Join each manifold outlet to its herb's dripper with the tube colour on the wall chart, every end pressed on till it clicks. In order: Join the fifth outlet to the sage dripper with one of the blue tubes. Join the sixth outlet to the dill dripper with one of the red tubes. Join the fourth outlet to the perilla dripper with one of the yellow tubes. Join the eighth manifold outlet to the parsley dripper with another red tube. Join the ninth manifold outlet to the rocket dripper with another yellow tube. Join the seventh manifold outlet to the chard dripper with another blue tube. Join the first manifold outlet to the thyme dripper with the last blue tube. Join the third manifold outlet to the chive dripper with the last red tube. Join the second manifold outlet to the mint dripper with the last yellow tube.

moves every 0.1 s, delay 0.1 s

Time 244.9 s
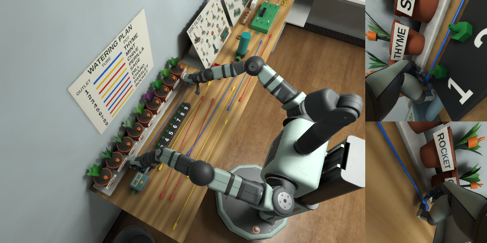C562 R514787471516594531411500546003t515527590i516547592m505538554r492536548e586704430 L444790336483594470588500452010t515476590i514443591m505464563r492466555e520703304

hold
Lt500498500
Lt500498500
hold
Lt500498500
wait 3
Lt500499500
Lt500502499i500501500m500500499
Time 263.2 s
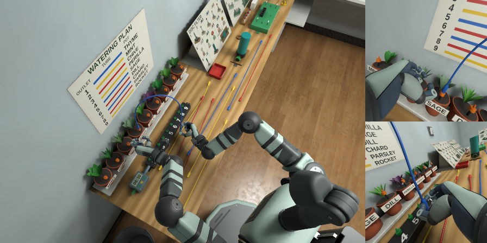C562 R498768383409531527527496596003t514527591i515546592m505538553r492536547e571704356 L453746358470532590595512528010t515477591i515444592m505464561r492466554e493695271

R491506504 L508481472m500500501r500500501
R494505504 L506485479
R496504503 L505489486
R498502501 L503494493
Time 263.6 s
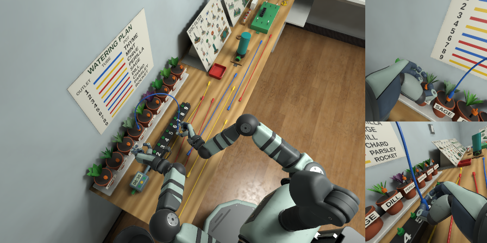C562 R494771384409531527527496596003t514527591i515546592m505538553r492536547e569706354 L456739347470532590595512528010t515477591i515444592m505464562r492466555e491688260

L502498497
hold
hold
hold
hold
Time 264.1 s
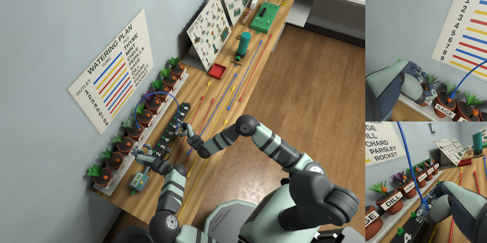C562 R494771385409531527527496596003t514527591i515546592m505538553r492536547e568707354 L456739346470532590595512528010t515477591i515444592m505464562r492466555e491687258

R502499499 L502499500
hold
hold
L502500500
hold
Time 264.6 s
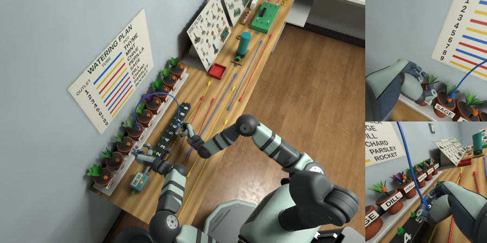C562 R494771384409531527527496596003t514527591i515546592m505538553r492536547e568707354 L456738346470532590595512528010t515477591i515444592m505464562r492466555e491687259

R502499500
R499499500t502507497i502493495
R495499500
R489500501500500499500i501492495
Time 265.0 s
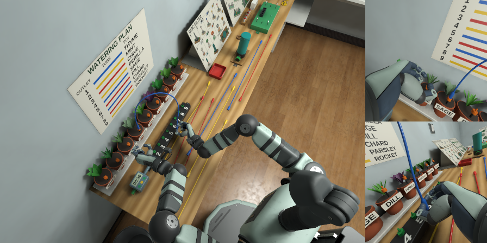C562 R493771385409531527527496596002t515527591i516546592m505538553r492536547e568707354 L456739346470532590595512528010t515477591i515444592m505464562r492466555e491687259

R484501502
R480501503501500499500
R479501503
R482501502500500499500
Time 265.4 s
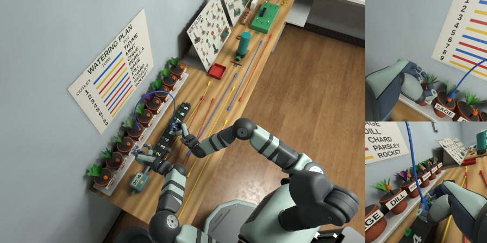C562 R486772386409532527527495596002t516527590i516546591m505538553r492536547e565709351 L456739346470532590595512528010t515477591i515444592m505464562r492466555e491687259

R487500501500500499500
R492499501
hold
hold
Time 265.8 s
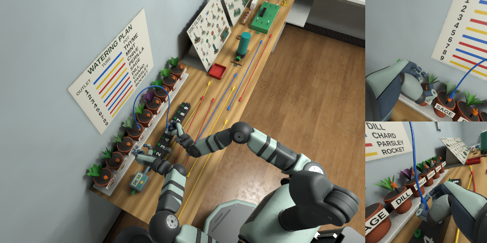C562 R480772387410533527527495596002t516527590i516546591m505538553r492536547e563711348 L456739346470532590595512528010t515477591i515444592m505464562r492466555e491687259

hold
hold
hold
hold
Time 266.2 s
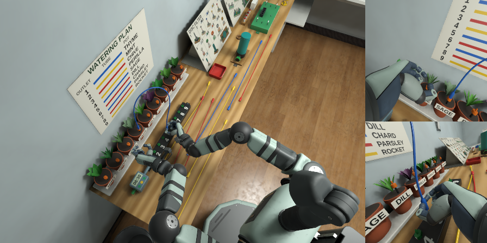C562 R480772387410533527527495596002t516527590i516546591m505538553r492536547e563711348 L456739346470532590595512528010t515477591i515444592m505464562r492466555e491687259

hold
hold
R501503500
R501506501
R501507501
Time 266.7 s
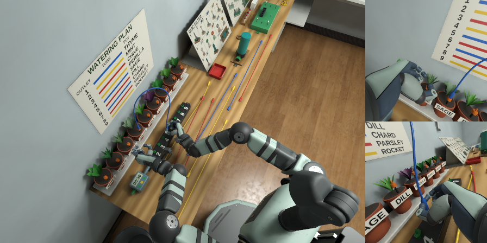C562 R480773387410533527527495596002t516527590i516546591m505538553r492536547e563712348 L456739346470532590595512528010t515477591i515444592m505464562r492466555e491687259

R501505500501500500500
R501504499503500500500
R501504499505500499500
R501504498505500499500
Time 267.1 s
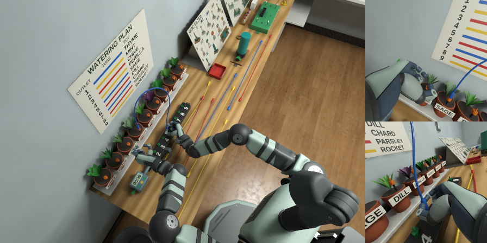C562 R480776387410532528527492596002t516527590i516546591m505538553r492536547e562714348 L456739346470532590595512528010t515477591i515444592m505464562r492466555e491687259

R501504498505500499500t499509496i502491495 L501499500
Rt499510496i502490494
Rt499512495i502488493
R501503499500500500500t500513494i503487492
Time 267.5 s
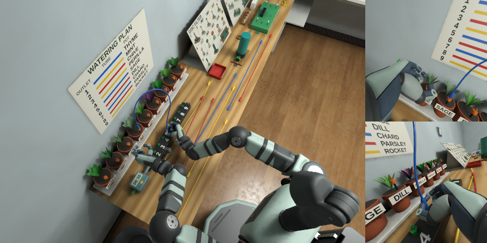C562 R480776387410532530527486595002t516527590i516546591m505538553r492536547e561717346 L456739346470532590595512528010t515477591i515444592m505464562r492466555e491687259

Rt500515492i503486490
Ri503485489
hold
hold
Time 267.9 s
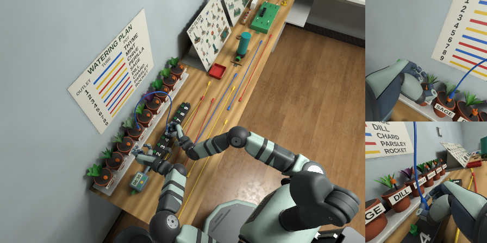C562 R480776387410531530527486595002t516527590i516546591m505538553r492536547e561717346 L456739346470532590595512528010t515477591i515444592m505464562r492466555e491687259

R502502499
R502503499500500500500t501520488i505481485
R501505499502500500500t501521487i505480484
R501507499
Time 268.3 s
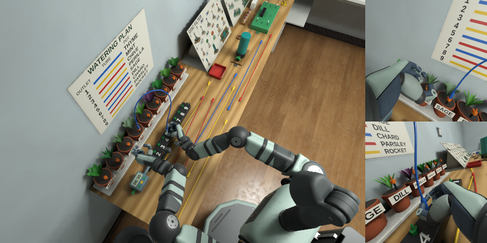C562 R480776387410531530527485595002t516527590i516546591m505538553r492536547e561717346 L456739346470532590595512528010t515477591i515444592m505464562r492466555e491687259

R502510499502500500500
R502512499
R502514499
R501515498
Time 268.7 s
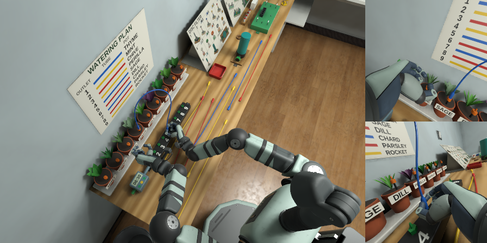C562 R480778387410529531527482595001t518529590i516546591m505538553r492536547e560719345 L456738346470532590595512528010t515477591i515444592m505464562r492466555e491687259

R501513499500500499500
R502513499
hold
hold
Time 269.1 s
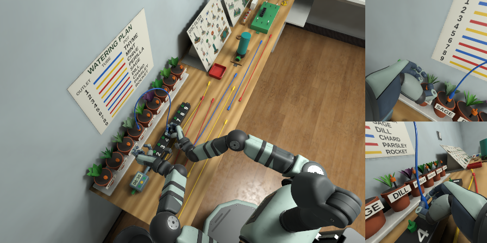C562 R480779387409528532527481594000t519529589i516546591m505538553r492536547e560721345 L457738346470532590595512528010t515477591i515444592m505464562r492466555e491687259

hold
R502509499
R502506499
R502503499
R502500499
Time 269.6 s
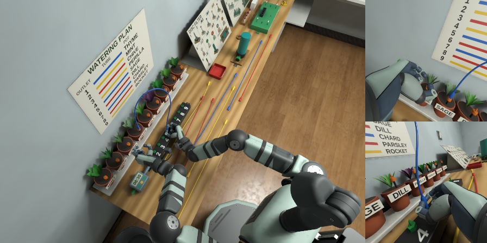C562 R480779387410529532527481594000t519529589i516546591m505538553r492536547e560721345 L456739346470532590595512528010t515477591i515444592m505464562r492466555e491687259

R502498499
R502497500
hold
R502498500t500519489i504482486
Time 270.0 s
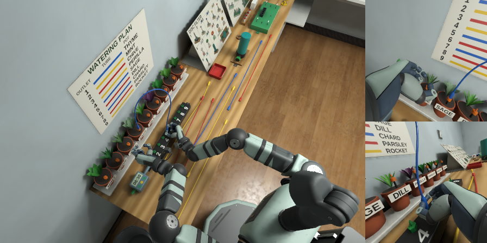C562 R480778387410530531527482595000t518529590i516546591m505538553r492536547e560720345 L456739346470532590595512528010t515477591i515444592m505464562r492466555e491687259

Rt499514492i503485490m500501499r500501499
Rt499510495i502489493
Rt499509495i502490494m500500499
hold
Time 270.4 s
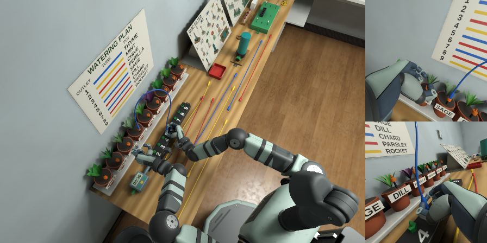C562 R480778387410530531527482595001t518528590i516546592m505538552r492537546e560719345 L456738346470532590595512528010t515477591i515444592m505464562r492466555e491687259

Rr500500501
Rt500506498i502494497
R501500499t500501500i500499500r500500499 L502500498498501500500
Rt500499500i500501500r500500499 L502501497496502501500
R502500499 L503501496495502501500
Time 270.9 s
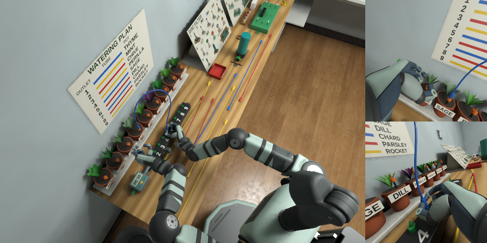C562 R480778387410530531527482595003t518527590i517546592m505538552r492537546e560719345 L456739346470533590595512527010t515477591i515444592m505464562r492466555e491686258

R504500499i500500499 L503503495493502501500
R510498497t500499500i500501500 L503503494491503501500
R518496495t500496499i500504499m500500501r500500501 L503503494490504501500
R527494493t498494501i499508500m500499505r500499504e507490510 L504504493488505501500
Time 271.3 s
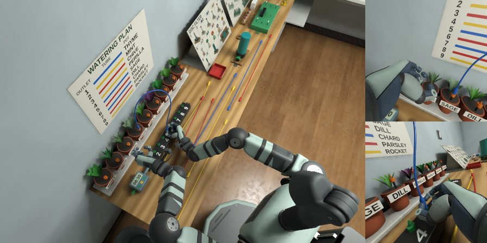C562 R482778386410530531527482595005t517526590i516548592m505538552r492537546e561719346 L457740344473541587596516523010t515477591i515444592m505464562r492466555e491684256

R533492491t498497501i499507500m500500506r500497505 L505504492487505502500
R538488489t498500501i499504500m500500505r500499505 L504504492487505502500
R538485489501500499500m500500505r500499505 L504505492487505502500
R534486490501498496500m500499504r500499504e511489511 L503505493487505501500
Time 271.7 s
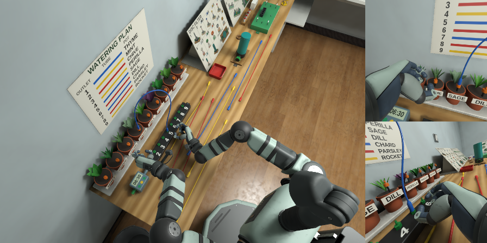C562 R494775383410530531527482595012t516521591i515556592m505538557r492535551e565714352 L458743341478556580597521512010t515477591i515444592m505464562r492466555e492680253

R527488492502496492500t499501500m500499503r500499503e498473491 L503505492487505501500
R518491495503495488500e496463484 L504504492488505502500
R511493497504494485500m500500501r500500501e503464489 L504504492488505502500
R509495499503493483500 L504505493487505502500
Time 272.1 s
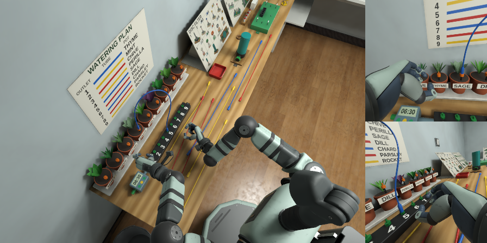C562 R505770380412539527519477595011t515523591i515556592m505536561r492534555e567705352 L459745337482569570597524501010t515477591i515444592m505464562r492466555e494678250

R509495499503493483500 L504505494487505502500
R508495498503493483500 L504505493487505502500
R507495497504492483500 L503504492487505501500
R507495497504492483500 L503504492487504501500
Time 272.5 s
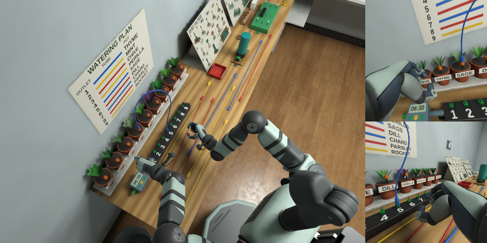C562 R509769379421558521503470595011t514523591i515556592m505537562r492534555e572692350 L461748334485581557596526489010t515477591i515444592m505464562r492466555e495676249

R507495497503492483500 L504505493487504502500
R507495498503492484500 L504505493487505502500
R507495498503493484500 L504505493487505502500
R507495498503493483500 L504505493487505502500
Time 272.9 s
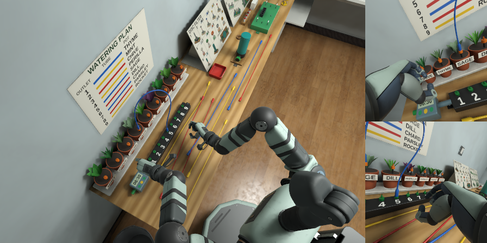C562 R511767378435574516485466593011t514523591i515556592m505537562r492534555e577681347 L462751330486590542594525478010t515477591i515444592m505464562r492466555e497673250

R506495497504492483500 L504506493487505501500
R506495498504492483500 L503506493488505501500
R506496498503492483500 L503505493488505502500
R506496498503493484500 L504505493487505502500
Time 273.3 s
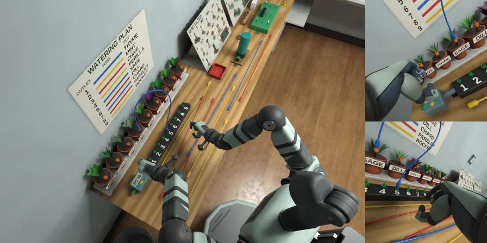C562 R514766378453587515467467588011t514523591i515556592m505537562r492534555e581675344 L463754327487596526592521467010t515477591i515444592m505464562r492466555e499672252

R506495498504493484500 L504505493487505502500
R506495497504492483500 L504506493487505502500
R506496497503492483500 L504506492487505502500
R506496498503493484500 L504506492487505502500
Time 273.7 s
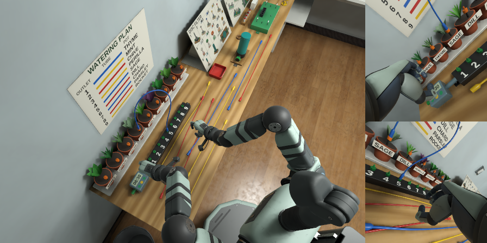C562 R517765377474595516450473582011t514523591i515556592m505537562r492534555e583670341 L464756324486599509588517456010t515477591i515444592m505464562r492466555e502671255

R506496498504493484500 L504506493487504502500
R506496497504493483500 L504506493487504501500
R506497497503493483500e497498494 L504506493488505501500
R506497497503493484500 L504506493489505501500
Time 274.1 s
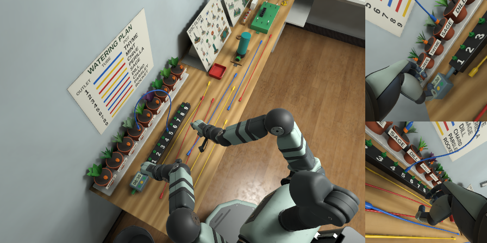C562 R520764376495598519437482575011t514523591i515556592m505537562r492534555e583668336 L465759320484598491585510448010t515477591i515444592m505464562r492466555e505671259

R505497498503493485500 L504505494490504502500
R505497498503493486500 L503504495491503502500
R504497498503495488500 L502503496492503501500
R504498498502497492500 L502502497494502500500
